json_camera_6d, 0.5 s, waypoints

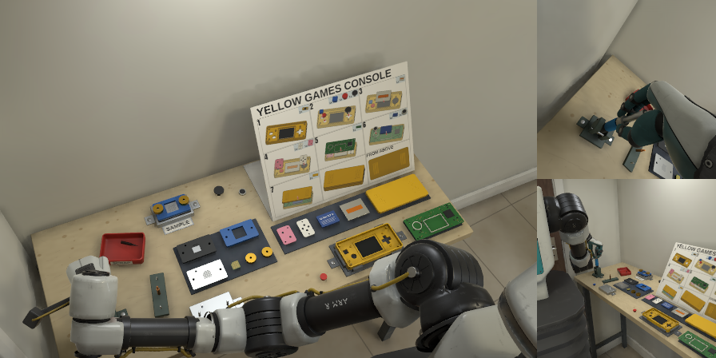R -356 234 1122, -4 59 80, -48 -72 50, 9, tips 16 35 124, 24 58 126, 6 58 125, -10 43 56, -22 41 51. Base. Camera 1993, 4 -59 -80
{"arm": {"position": [-0.356, 0.234, 1.122], "rotation": [-0.878, 0.363, -0.312, -0.477, -0.719, 0.505], "gripper": 0.009, "thumb": [0.016, 0.035, 0.124], "index": [0.024, 0.058, 0.126], "middle": [0.006, 0.058, 0.125], "ring": [-0.010, 0.043, 0.056], "little": [-0.022, 0.041, 0.051]}, "base": [0.000, 0.000, 0.000]}

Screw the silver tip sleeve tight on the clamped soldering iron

{"arm": {"position": [-0.355, 0.233, 1.123], "rotation": [-0.196, 0.781, -0.593, -0.980, -0.177, 0.091], "gripper": 0.028, "thumb": [0.015, 0.025, 0.124], "index": [0.024, 0.069, 0.125], "middle": [0.006, 0.068, 0.125], "ring": [-0.010, 0.042, 0.060], "little": [-0.022, 0.040, 0.054]}, "base": [0.000, 0.000, 0.000]}
